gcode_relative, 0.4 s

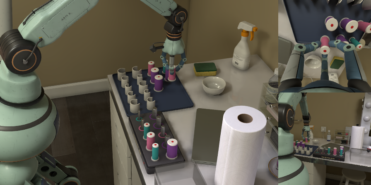R 555 156 108, 0 0 -100, 40 92 0, 23, tips 0 -19 146, 18 10 146, -16 9 146. Base. Camera 88 -1325 1101, 17 79 -58, 98 -22 0

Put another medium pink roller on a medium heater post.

G91 G1 X-60.9 Y-85.9 Z30.2 A0.0 B0.0 C0.0 S7.3
M100 (thumb) 0.0 2.7 -1.4
M100 (index) -4.7 -3.2 -2.7
M100 (middle) 3.6 -2.7 -2.5
